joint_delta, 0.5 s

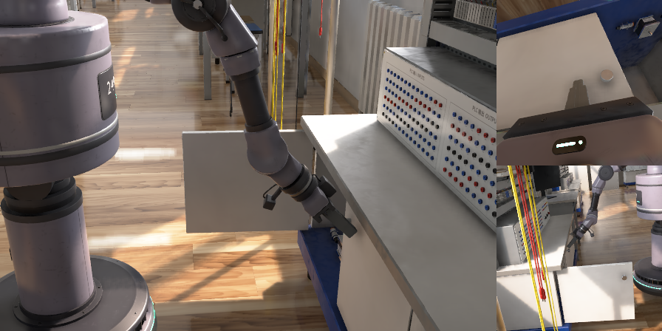R joints 10 105 59 -7 -33 15, 655 -71 462, 70 1 -71, -2 100 0, 0. Torso joints 60. Camera 324 -1034 1046, 10 91 -40, 99 -11 1

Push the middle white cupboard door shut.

R496509467495528500501
